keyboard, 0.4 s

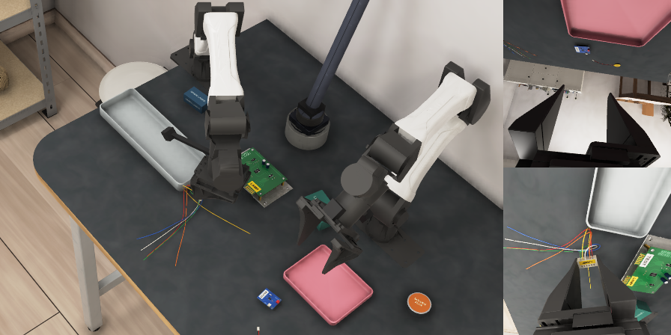R 8 1406 1080, -1 100 -1, 42 1 91, 31. L 232 1332 880, -63 63 -46, 58 -1 -81, 75. Camera 1461, 6 77 63, 100 -8 0

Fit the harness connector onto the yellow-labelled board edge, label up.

R> d35 f4 s3 k1 q33 j1 x10
